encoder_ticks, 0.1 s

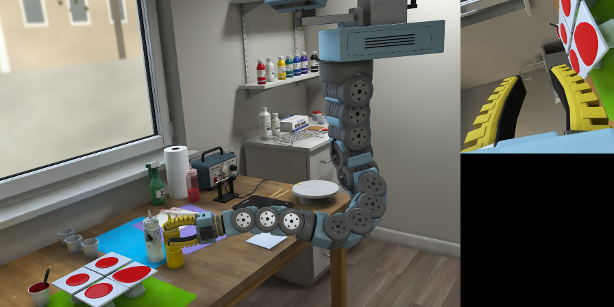R joints -11 -2 -24 30 -20 -8 61, 688 114 175, 100 -3 -8, -8 0 -100, 35. Torso joints 283. Base. Camera 570 1301 716, -7 -96 -26, -99 9 -8
1925,2027,1777,2395,1821,1961,2741,35,283,0,0,2048

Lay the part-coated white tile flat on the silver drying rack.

1933,2025,1782,2391,1834,1966,2746,34,283,0,0,2048
